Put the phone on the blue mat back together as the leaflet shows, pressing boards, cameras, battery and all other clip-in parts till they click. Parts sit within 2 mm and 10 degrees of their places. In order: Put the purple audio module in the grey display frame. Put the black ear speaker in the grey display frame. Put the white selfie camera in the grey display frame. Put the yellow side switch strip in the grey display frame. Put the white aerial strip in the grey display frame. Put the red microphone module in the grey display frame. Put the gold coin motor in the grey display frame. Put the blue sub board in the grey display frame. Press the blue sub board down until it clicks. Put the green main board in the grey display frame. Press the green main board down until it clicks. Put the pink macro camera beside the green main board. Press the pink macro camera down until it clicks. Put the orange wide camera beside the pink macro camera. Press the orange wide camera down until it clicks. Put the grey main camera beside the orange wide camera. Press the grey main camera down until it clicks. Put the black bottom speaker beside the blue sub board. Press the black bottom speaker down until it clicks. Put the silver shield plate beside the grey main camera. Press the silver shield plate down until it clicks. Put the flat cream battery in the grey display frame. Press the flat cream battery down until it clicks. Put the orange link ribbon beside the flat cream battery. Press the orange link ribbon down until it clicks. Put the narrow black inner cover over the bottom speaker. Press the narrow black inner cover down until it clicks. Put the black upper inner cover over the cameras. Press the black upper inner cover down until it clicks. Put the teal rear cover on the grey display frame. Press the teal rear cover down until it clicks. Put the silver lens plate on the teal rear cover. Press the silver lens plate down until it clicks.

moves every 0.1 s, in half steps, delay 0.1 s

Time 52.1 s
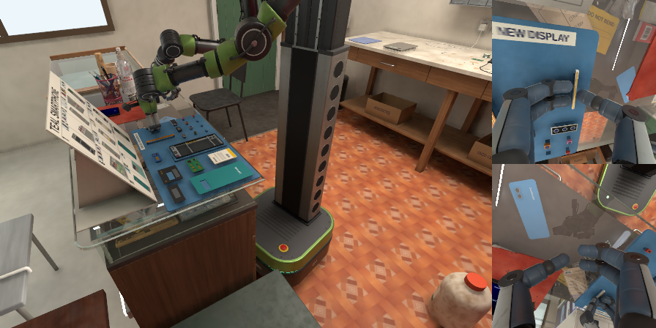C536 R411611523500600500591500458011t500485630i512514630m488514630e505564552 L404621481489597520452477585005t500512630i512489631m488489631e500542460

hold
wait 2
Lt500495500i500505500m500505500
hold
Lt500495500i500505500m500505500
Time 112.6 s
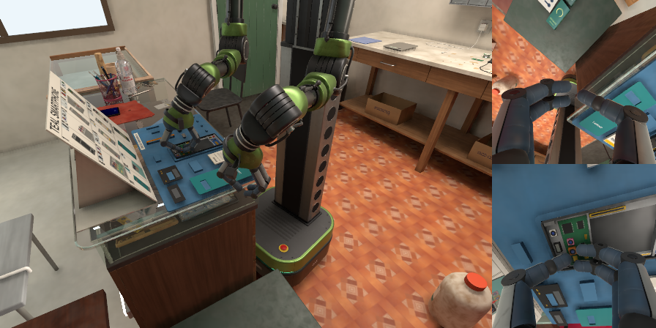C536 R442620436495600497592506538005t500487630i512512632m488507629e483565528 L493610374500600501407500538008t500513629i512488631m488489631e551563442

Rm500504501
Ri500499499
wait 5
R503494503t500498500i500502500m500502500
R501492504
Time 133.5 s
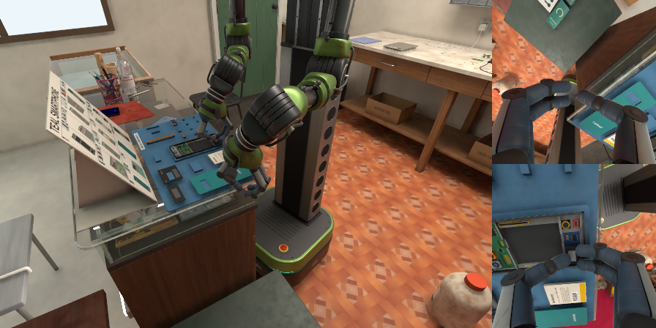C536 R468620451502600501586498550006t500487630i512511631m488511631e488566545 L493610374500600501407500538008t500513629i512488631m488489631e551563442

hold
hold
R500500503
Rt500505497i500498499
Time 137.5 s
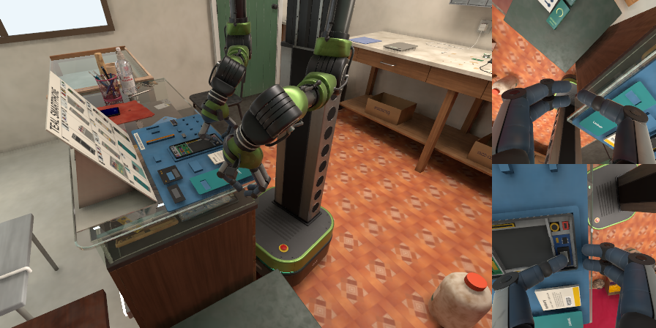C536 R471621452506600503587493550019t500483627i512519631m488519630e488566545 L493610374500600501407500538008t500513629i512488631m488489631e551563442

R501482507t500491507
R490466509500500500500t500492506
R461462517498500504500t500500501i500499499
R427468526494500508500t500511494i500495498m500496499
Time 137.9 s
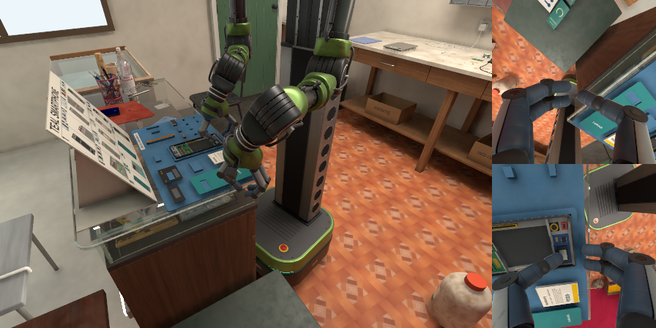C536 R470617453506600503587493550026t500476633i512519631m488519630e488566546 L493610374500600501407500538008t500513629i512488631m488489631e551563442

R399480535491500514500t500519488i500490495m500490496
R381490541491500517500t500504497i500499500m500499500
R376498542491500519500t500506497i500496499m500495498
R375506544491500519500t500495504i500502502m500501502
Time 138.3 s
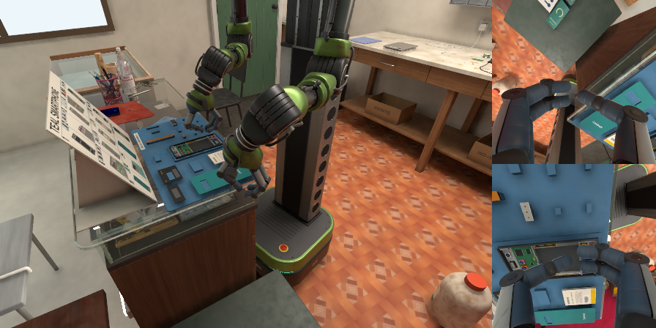C536 R453615458499600499587501550009t500488626i512514629m488514629e489566551 L493610374500600501407500538008t500513629i512488631m488489631e551563442

R394520538491500517500i500501502
R427536526
R460538515m500501501
R483528508498500504500t500499501
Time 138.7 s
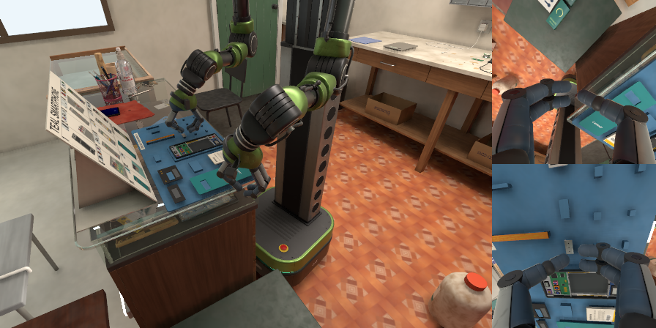C536 R439619463493600495586509549012t500485629i512514631m488514630e492565554 L493610374500600501407500538008t500513629i512488631m488489631e551563442

R496514504
hold
hold
hold
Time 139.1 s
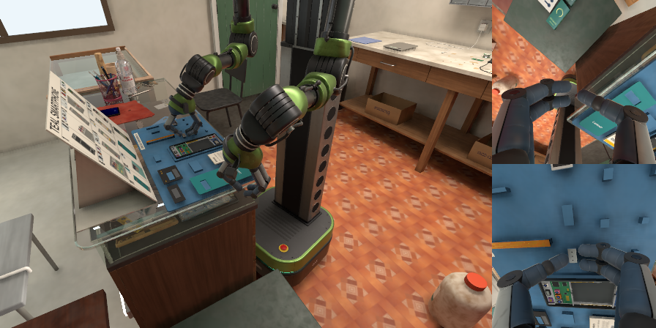C536 R438621463492600495586510549013t500484630i512514631m488514631e492565554 L493610374500600501407500538008t500513629i512488631m488489631e551563442

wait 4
R499498501t500504500i500496500m500496500
Rt500505500i500495500m500495500
Rt500505500i500495500m500495500
Rt500505500i500495500m500495500
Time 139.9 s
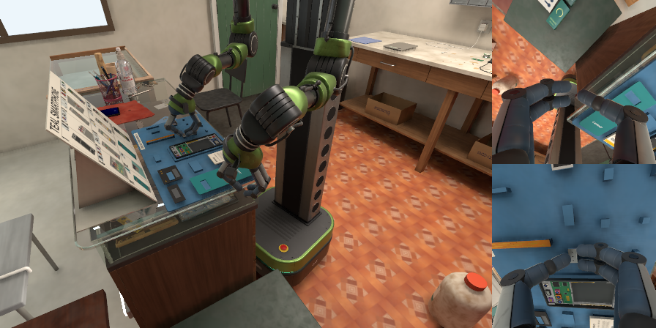C536 R438621463492600495586510549005t500489630i512510631m488510631e492565554 L493610374500600501407500538008t500513629i512488631m488489631e551563442

R501500501t500505500i500495500m500495500
Rt500505500i500500499m500500499
Rt500502498i500498498m500498498
Rt500503497i500497498m500497498
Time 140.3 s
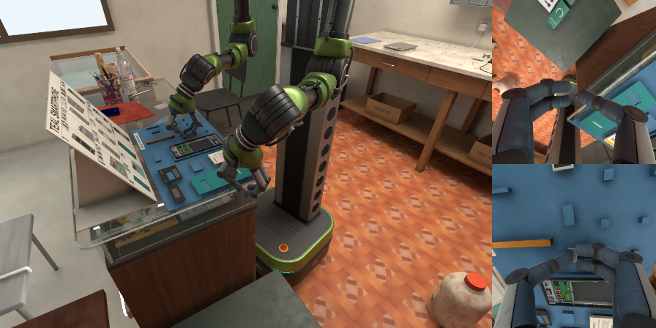C536 R438621463491599495586510549002t500490631i512510631m488510631e492565554 L493610374500600501407500538008t500513629i512488631m488489631e551563442

hold
hold
R501498501
R502480496
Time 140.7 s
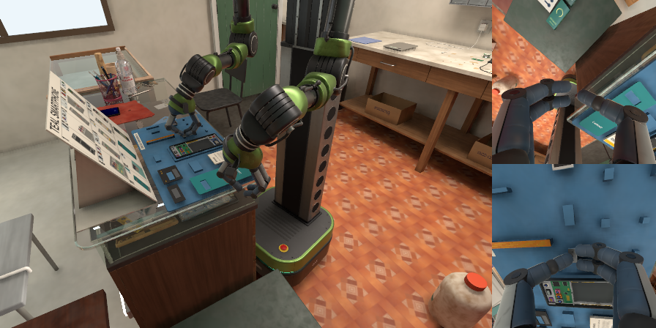C536 R438621463491599495586510549003t500490630i512510631m488510631e492565554 L493610374500600501407500538008t500513629i512488631m488489631e551563442

R505464485
R518458448
R531468412
R542482383500502500500
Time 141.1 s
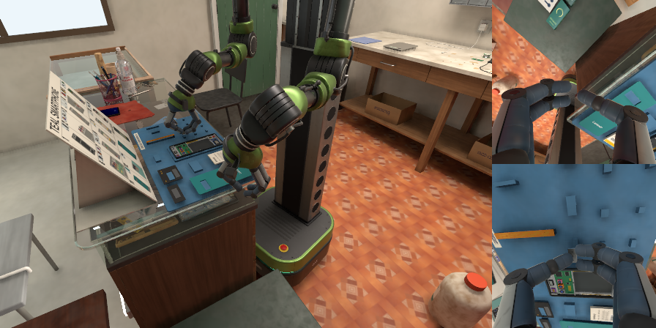C536 R440616457491599495586510549003t500490630i512510631m488510631e490566550 L493610374500600500407500538008t500513629i512488631m488489631e551563442

R544496373
R537516396
R526530428
R516530464
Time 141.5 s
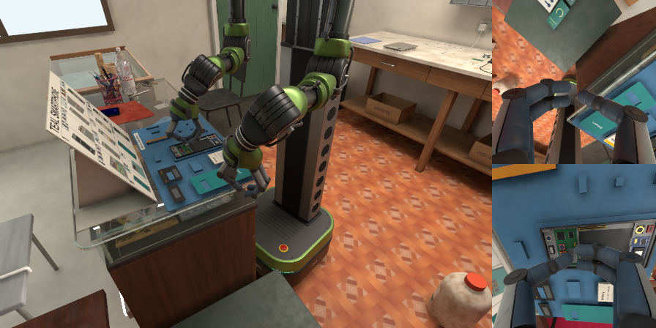C536 R445617440491600495587510549003t500490630i512510631m488510631e486566537 L493610374500600501407500538008t500513629i512488631m488489631e551563442

hold
hold
hold
hold
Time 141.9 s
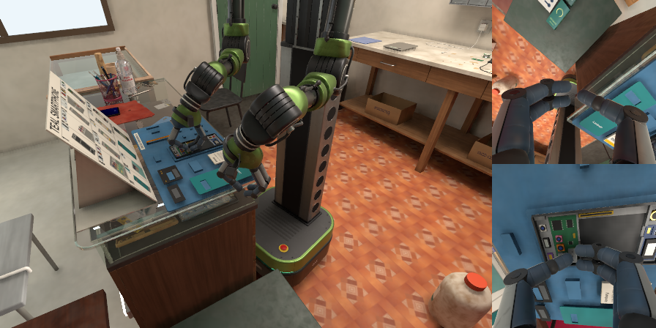C536 R446620437491600495587510549003t500490630i512510631m488510631e485566533 L493610374500600501407500538008t500513629i512488631m488489631e551563442

hold
hold
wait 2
R500502503500496497500
R500504503500492494500
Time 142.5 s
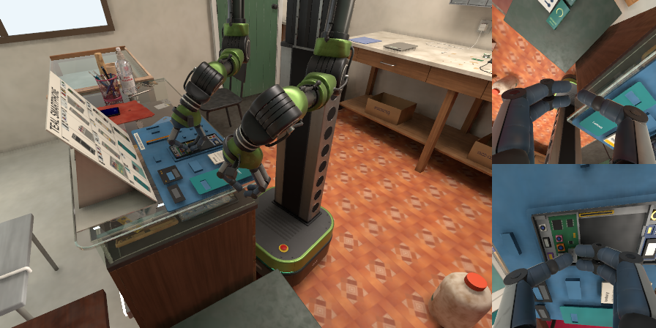C536 R446620437491600495587510549003t500490630i512510631m488510631e485566533 L493610374500600501407500538008t500513629i512488631m488489631e551563442

hold
R500502503500496494500
R500500503500498497500
hold
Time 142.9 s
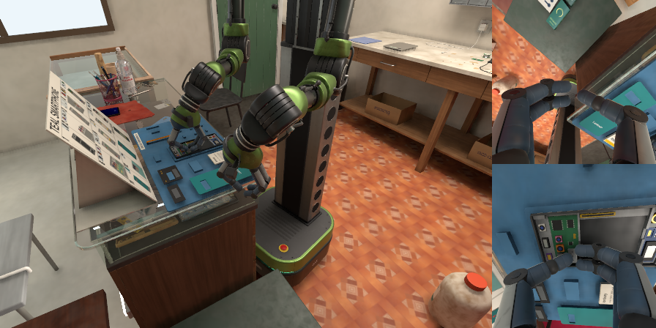C536 R446621437495600495585507552003t500490630i512510631m488510631e485566533 L493610374500600501407500538008t500513629i512488631m488489631e551563442

hold
hold
Rt500501499i500499499m500499499
Rt500499500i500499500m500499500
Rt500498500i500502500m500502500
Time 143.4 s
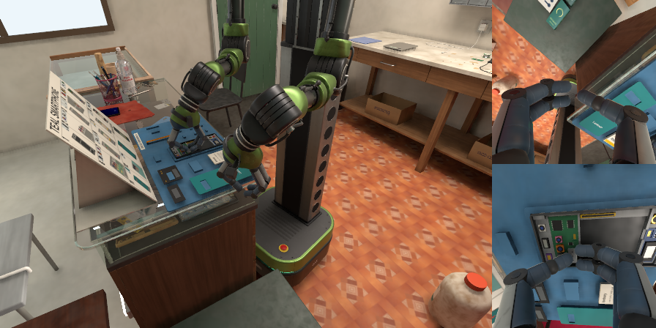C536 R446621437495600495585507552003t500490630i512509631m488509631e485566533 L493610374500600501407500538008t500513629i512488631m488489631e551563442

Rt500497500i500503500m500503500
Rt500497500i500504500m500504500
Ri500502500m500502500
hold
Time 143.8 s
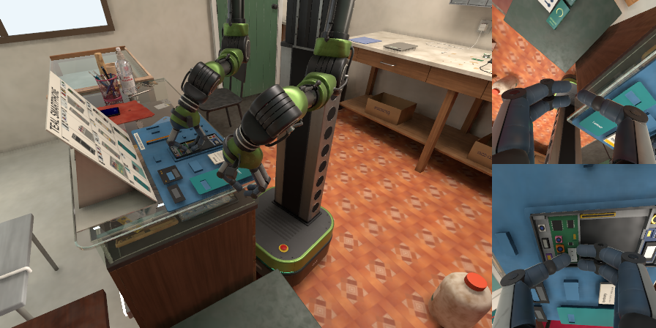C536 R446621437495600495585507552009t500486630i512513631m488513631e485566533 L493610374500600501407500538008t500513629i512488631m488489631e551563442

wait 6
R501496501t500499500i500501500m500501500
R501494501
R503494503503500497500
R504496504506500492500
R507498505509500486500
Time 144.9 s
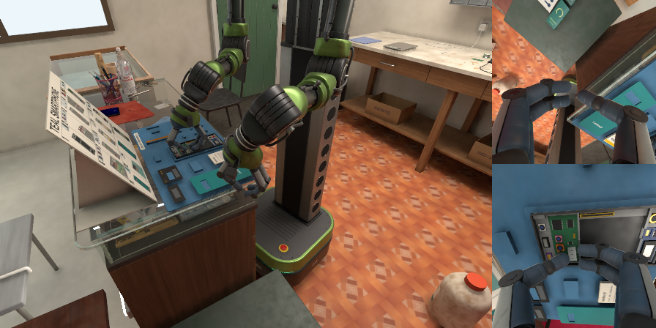C536 R447620437496600496585505552011t500485630i512513631m488513631e485565533 L493610374500600501407500538008t500513629i512488631m488489631e551563442

R510498508514500482500
R511498506514500482500
R508500506511500485500
R505502506508500490500
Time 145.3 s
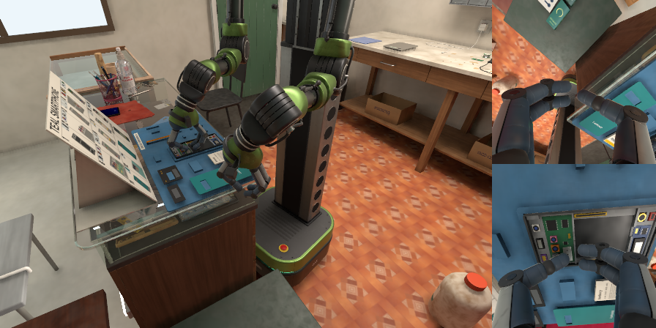C536 R448620438505600503585494552011t500485630i512513631m488513631e483565529 L493610374500600501407500538008t500513629i512488631m488489631e551563442

R503508506
R501510504
R500514506
R500518506
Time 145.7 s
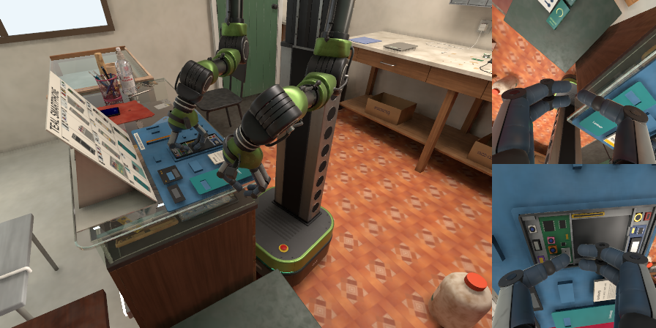C536 R448621438507600504585492552010t500486628i512513631m488513631e483565528 L493610374500600501407500538008t500513629i512488631m488489631e551563442

R500522506t500498501
R501520507t500497502
hold
Rt500495505
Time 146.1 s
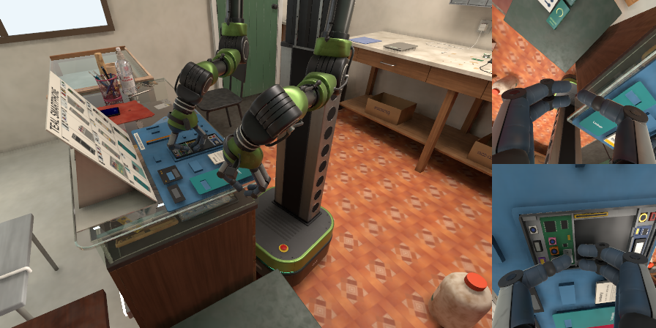C536 R448622438507600504585492552009t500488626i512513631m488513631e483565528 L493610374500600501407500538008t500513629i512488631m488489631e551563442

hold
Rt500494506m500501499
Rt500493507m500501500
hold
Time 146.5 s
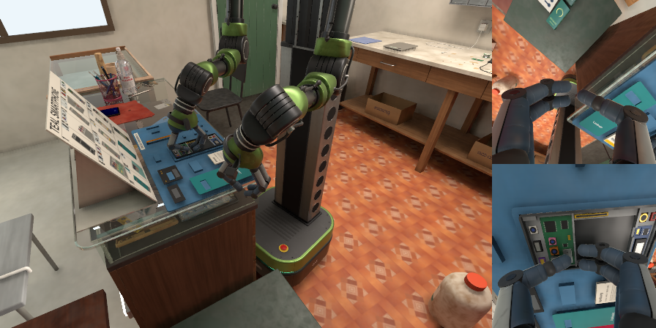C536 R448622438507600504585492552009t500488627i512513631m488514630e483565528 L493610374500600501407500538008t500513629i512488631m488489631e551563442

R504508507t500492507 L497498511
R505496506t500491507 L492498524
R504482513t500482507i500509500m500508500 L485498546500506500500t500508500i500492500m500491500
R500466527t500479506i500510500m500509500 L478500568500514500500t500517500i500483500m500483500
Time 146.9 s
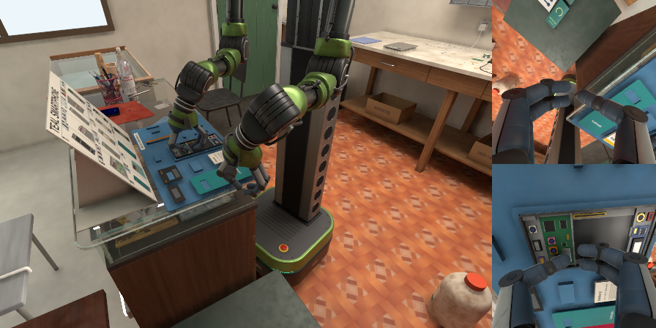C536 R449620439507600504585492552014t500484630i512515631m488515631e483565529 L492610377500600500408500538010t500515630i512487631m488487631e552563444

R493460558499502501500t500479503i500509499m500508500 L473500587500524500500t500520501i500480501m500480501
R488468597497506503500t500488500 L469498596500532500500t500514501
R486482630497510506500t500503497 L468498602500536500500i500492501m500492501
R482492649497510506500t500510496 L468498605500538500500
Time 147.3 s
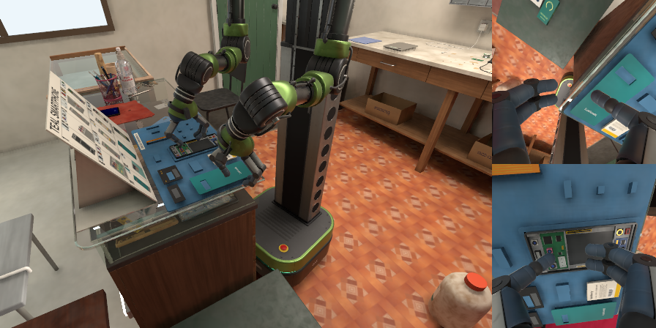C536 R447616450506600503586493550041t500465633i512524630m488523631e486566539 L487610390500600500414500551048t500533631i512468632m488468632e554565450

R482496655498512507500 L468498605500540500500
R482498655498512507500 L467498603500540500500
R482500655498512507500 L467500600501540501500
R483500654498510507500t500501500 L467500600501538501500
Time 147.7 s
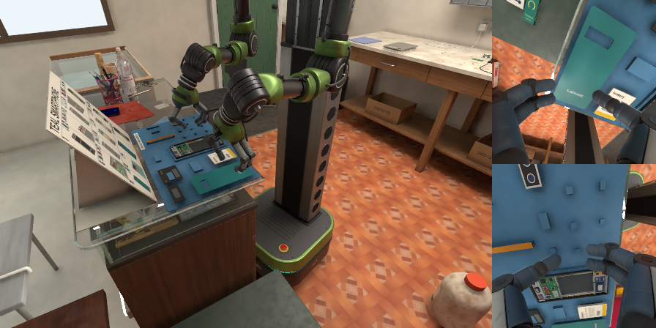C536 R444615474503600501590497544032t500474630i512524630m488523631e495565559 L482610406500600500427501569050t500534631i512467632m488467632e555565455

R485500649497510506500 L468502602501538501500
R487504640 L468504602500540500500
R489504610 L472516591500536500500
R493504569500502503500 L477538573500528500500
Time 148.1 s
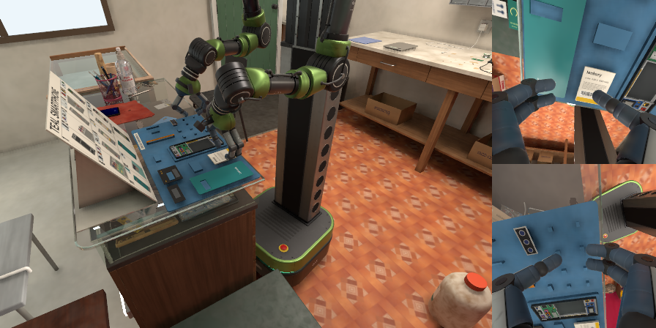C536 R441616497501600499591499541031t500475630i512524630m488523631e509559572 L477611422500600499443501582050t500534631i512467632m488467632e556566458

L485552549503518500500
L492556527
L498544513501504501500
L501526504
